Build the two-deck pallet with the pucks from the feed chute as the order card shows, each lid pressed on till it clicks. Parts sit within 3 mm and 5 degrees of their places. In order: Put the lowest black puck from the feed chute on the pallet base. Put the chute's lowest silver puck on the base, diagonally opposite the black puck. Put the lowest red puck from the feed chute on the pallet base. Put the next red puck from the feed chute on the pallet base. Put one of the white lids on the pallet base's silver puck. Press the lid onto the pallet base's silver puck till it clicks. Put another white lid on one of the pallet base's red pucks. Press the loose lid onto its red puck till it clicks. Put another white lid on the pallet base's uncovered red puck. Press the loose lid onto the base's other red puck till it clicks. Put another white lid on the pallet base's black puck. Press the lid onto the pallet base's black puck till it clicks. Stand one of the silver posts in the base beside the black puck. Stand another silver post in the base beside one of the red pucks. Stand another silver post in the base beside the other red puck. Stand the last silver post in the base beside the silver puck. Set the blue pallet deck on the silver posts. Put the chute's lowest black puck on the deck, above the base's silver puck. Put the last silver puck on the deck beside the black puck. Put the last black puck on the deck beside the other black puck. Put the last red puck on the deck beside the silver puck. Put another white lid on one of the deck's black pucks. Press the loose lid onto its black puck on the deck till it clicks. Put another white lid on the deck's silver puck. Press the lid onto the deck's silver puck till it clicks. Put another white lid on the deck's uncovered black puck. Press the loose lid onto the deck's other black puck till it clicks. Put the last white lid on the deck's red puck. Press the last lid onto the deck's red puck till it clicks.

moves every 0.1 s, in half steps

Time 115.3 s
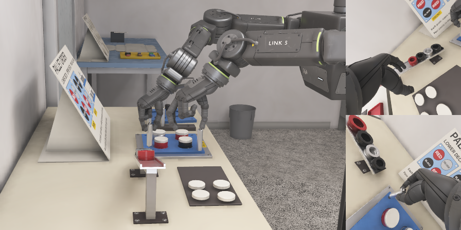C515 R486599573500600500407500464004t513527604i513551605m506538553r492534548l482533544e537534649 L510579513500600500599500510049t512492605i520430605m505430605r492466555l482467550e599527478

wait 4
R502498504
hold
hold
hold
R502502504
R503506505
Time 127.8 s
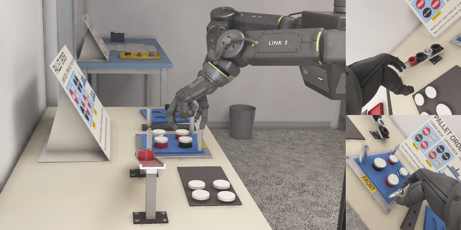C515 R518601613500600500407500463014t513520604i513559605m505536561r492534553l482533548e548534694 L510579514500600500599500510049t512492605i520430605m505430605r492466555l482467550e599527478

R497432503e508458506
R482434516r500500502
R460450529502502501500
R431472549
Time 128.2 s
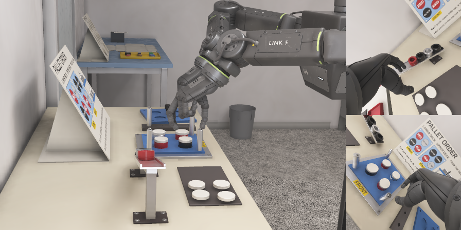C515 R513591616500600500407500464014t513520604i513559605m505536562r492534555l482533550e550528696 L511579513500600500599500510049t512492605i520430605m505430605r492466555l482467550e599527478

R409486565
R395494576
R389500580e511500515
R397508573
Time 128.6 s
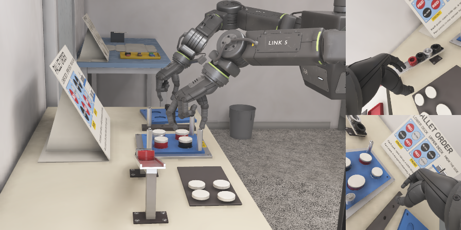C515 R495590629500600500407501464014t513520604i513559605m505536562r492534555l482533550e554528701 L510579514500600500599500510049t512492605i520430605m505430605r492466555l482467550e599527478

R411516564
R435516547
R458516532
R480508517
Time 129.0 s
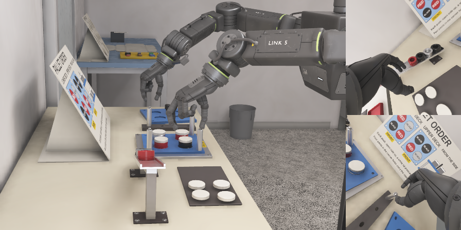C515 R484593636500600500407500464014t513520604i513559605m505536562r492534555l482533550e553529701 L510579514500600500599500510049t512492605i520430605m505430605r492466555l482467550e599527478

R494504508
hold
hold
hold
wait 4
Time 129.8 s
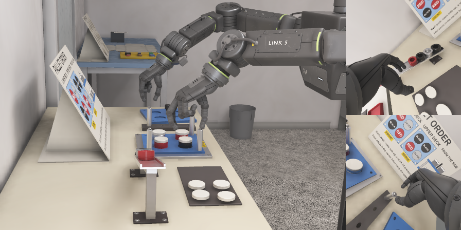C515 R484593637500600500407500464014t513520604i513559605m505536562r492534555l482533550e553530701 L510579514500600500599500510049t512492605i520430605m505430605r492466555l482467550e599527478

R502510501
R500524500
R500540500
R503550500
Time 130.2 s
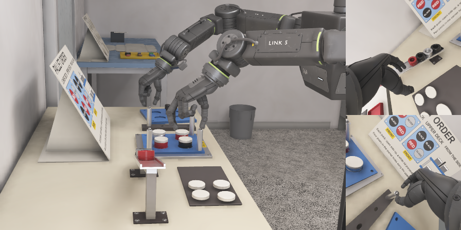C515 R483598637500600500407500464014t513520604i513559605m505536562r492534555l482533550e553531700 L510579514500600500599500510049t512492605i520430605m505430605r492466555l482467550e599527478

R503546500
R503534500t500501500i500498500
R502518501t500504500i500495500
R502508501
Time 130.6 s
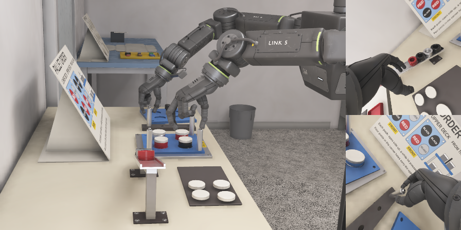C515 R483604637500600500407500464011t513522604i513556605m505536562r492534555l482533550e552535699 L510579514500600500599500510049t512492605i520430605m505430605r492466555l482467550e599527478

Ri500495500
Rt500503500i500495500
Ri500495500
Rt500503500i501495500
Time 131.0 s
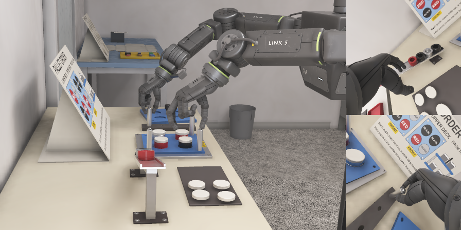C515 R483604637500600500407500464006t513525604i513551606m505536562r492534555l482533550e552535699 L510579514500600500599500510049t512492605i520430605m505430605r492466555l482467550e599527478

Rt500499500i500498499
Rt500504499i501494498m500500499r500500499l500500499
Rt501509497i502491496m500500497r500500497l500500498
Rt501511497l501500498
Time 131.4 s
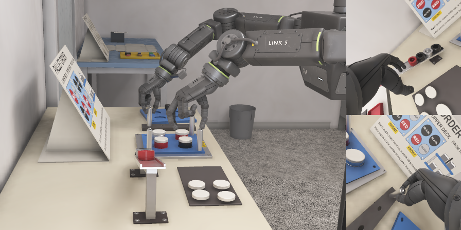C515 R483604637500600500407500464005t513525604i514549605m505536560r492534554l482533549e552535699 L510579514500600500599500510049t512492605i520430605m505430605r492466555l482467550e599527478

Rt501511497i501492497m500500497l501500498
Rm500500497r500500498l501501498
R503492500r500500498
R503484500m500500497r500500498l500500498e497486495
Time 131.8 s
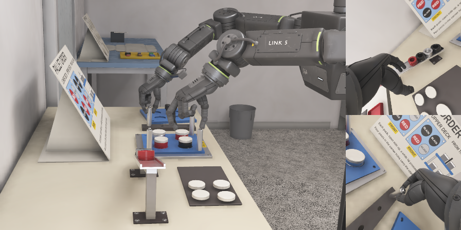C515 R483604637500600500407500464005t513526604i513550605m505537557r492534551l483534547e552535699 L510579514500600500599500510049t512492605i520430605m505430605r492466555l482467550e599527478

R502468491
R502458478m500500497r500500498l500500498
R501458449
R498466418
